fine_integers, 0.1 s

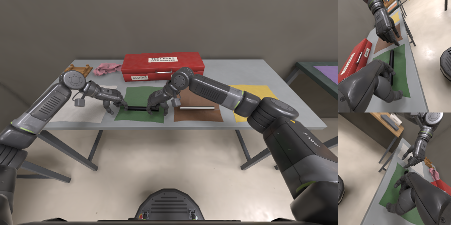R 468 56 926, 0 0 -100, 8 100 0, 32, tips 15 14 124, 15 79 125, 6 44 74, -10 40 66, -21 39 60. L 490 250 921, 0 -1 -100, -34 94 -1, 32, tips 15 -14 125, 15 -79 125, 6 -43 75, -10 -40 66, -21 -39 60. Base. Head 0 49. Camera 85 2 1396, 64 0 -77, 0 -100 0
46837,5606,92629,-1333,-31386,56,3222,1511,1409,12432,1482,7903,12521,620,4359,7430,-979,4026,6608,-2089,3934,5990,49006,24986,92058,5420,-30933,100,3203,1516,-1420,12460,1520,-7899,12528,618,-4346,7452,-985,-4012,6614,-2127,-3903,5972,0,0,0,2,8490

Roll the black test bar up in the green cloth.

46929,5902,91817,-1195,-31382,73,2503,1507,1858,12430,1481,7462,12519,689,4362,7446,-982,4027,6614,-2122,3939,5926,48897,25096,91424,4066,-31141,-22,2485,1513,-1863,12458,1518,-7456,12526,618,-4324,7468,-990,-4017,6599,-2061,-3909,5976,-8,-8,1,4,8486
